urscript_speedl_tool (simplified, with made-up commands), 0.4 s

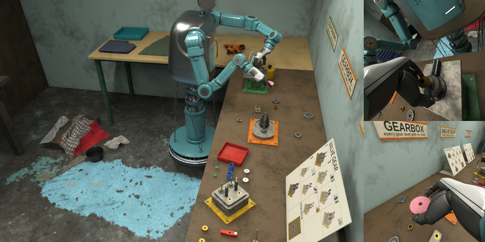R 464 890 1606, 69 71 14, 20 1 -98, 34, tips 15 13 125, 14 79 125, 6 45 62. L 473 931 1909, 0 100 -1, 88 1 48, 20, tips 17 -22 107, 17 -72 108, 6 -43 74. Base. Camera 1086, -3 58 82, 100 5 0

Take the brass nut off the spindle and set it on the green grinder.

right: speedl(in_tool([0.000, 0.000, 0.000, 0.00, 0.00, 0.00]), a=5)
right: rq_move(204)
right: set_thumb([0.000, 0.000, 0.000])
right: set_index([0.000, 0.000, 0.000])
right: set_middle([0.000, 0.000, 0.000])
left: speedl(in_tool([0.004, -0.003, 0.002, 0.02, -0.01, 2.14]), a=5)
left: rq_move(200)
left: set_thumb([0.000, 0.000, 0.000])
left: set_index([0.000, 0.000, 0.000])
left: set_middle([0.000, 0.000, 0.000])
set_base([0.000, 0.000, 0.000])
